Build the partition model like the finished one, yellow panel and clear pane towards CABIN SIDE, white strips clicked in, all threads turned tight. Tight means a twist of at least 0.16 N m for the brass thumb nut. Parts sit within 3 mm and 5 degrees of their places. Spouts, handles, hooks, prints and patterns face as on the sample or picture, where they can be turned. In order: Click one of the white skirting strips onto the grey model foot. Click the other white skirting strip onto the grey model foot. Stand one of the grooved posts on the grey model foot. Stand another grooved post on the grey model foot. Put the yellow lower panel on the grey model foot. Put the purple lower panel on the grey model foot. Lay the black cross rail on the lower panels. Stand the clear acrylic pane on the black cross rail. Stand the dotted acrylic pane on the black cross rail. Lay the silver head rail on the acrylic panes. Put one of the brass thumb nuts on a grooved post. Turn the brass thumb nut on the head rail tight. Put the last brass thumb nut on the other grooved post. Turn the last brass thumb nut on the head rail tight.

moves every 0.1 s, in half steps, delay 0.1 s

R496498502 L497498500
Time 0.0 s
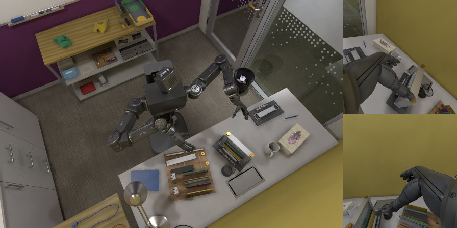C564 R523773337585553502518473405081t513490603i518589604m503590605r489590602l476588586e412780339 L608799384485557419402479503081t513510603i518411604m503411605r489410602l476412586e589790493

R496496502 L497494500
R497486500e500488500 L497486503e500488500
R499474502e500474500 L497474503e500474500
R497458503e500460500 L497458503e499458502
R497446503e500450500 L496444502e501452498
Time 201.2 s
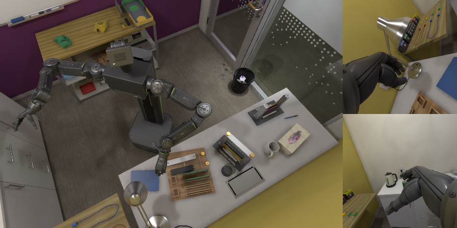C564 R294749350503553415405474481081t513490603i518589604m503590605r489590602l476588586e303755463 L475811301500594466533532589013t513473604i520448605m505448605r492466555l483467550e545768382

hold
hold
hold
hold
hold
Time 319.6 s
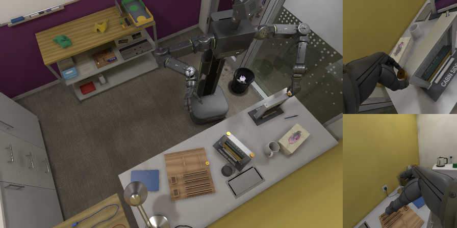C564 R530749379544553428428473436081t513490603i518589604m503590605r489590602l476588586e480755481 L718826444500600503477497597019t513483604i513439605m506463559r492466553l482467547e731763538

L503494500494412498500r500500502l500500501
Lm499500501l500500501
Ll500500501
Lm500500501r500500501l500500502
hold
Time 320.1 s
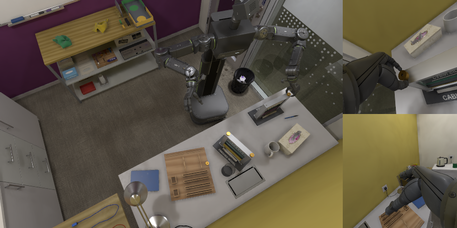C564 R530749379544553428428473436081t513490603i518589604m503590605r489590602l476588586e480755481 L719826444500600500435500576019t513483604i513439605m505464562r492466555l482467548e730770533

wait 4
L500500503
hold
hold
hold
L499498502t500496500i500504500
L497498500t500495500i500505500
L497498500500504500500
L499498502500508500500t500494499i500506499
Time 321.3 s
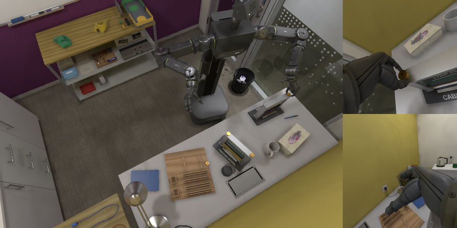C564 R530749379544553428428473436081t513490603i518589604m503590605r489590602l476588586e480755481 L719826444500600500435500576015t513480604i513442605m505464562r492466555l482468550e730770533

L499498502500522500500t502479493i503520492m500500498r500500498l500499499
L500498503500538500500t504466485i506532484m500500497l501500498
L500498503500562500500t504467485i505531484r500500497l501500498
L499498502500584500500i505530485m500500497l501500498
L500498503499600502500t503471488i505527488r500500498l501500498
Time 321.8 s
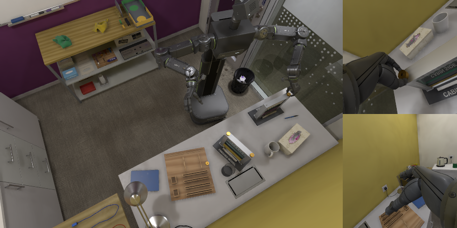C564 R530749379544553428428473436081t513490603i518589604m503590605r489590602l476588586e480755481 L719826444500600501451499587009t513476604i513445604m506464559r492466553l482467548e731767535

L502498501499606502500t502476491i504524491m500500497r500500498l500500498
L503498500496608502500t501481493i503519493r500500498l500500498
L501498498496608502500t500486496i503514496m500500497r500500498l500500498
L501498498496608502500t499490497i502510497r500500498
L500498500499608502500t499493498i501508498m500500498r500499498l500499499
